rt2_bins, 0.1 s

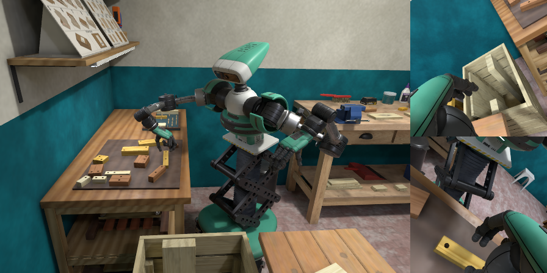R 467 -117 63, 0 0 -100, -89 46 0, 37, tips 14 21 124, 24 73 125, 6 73 125, -10 40 66, -22 39 60. L 294 494 200, 1 0 -100, -95 31 -2, 96, tips 15 12 123, 21 -106 124, 4 -106 125, -13 -107 122, -28 -104 102. Base. Camera 1024 1011 649, -54 -75 -38, -82 57 3

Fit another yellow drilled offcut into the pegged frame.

0 128 128 124 128 128 128 157 128 128 128 128 128 128 128 128 128 128 128 128 128 128 128 128 128 128 128 128 128 0 128 128 128 128 128 128 128 128 128 128 128 128 128 128 128 128 128 128
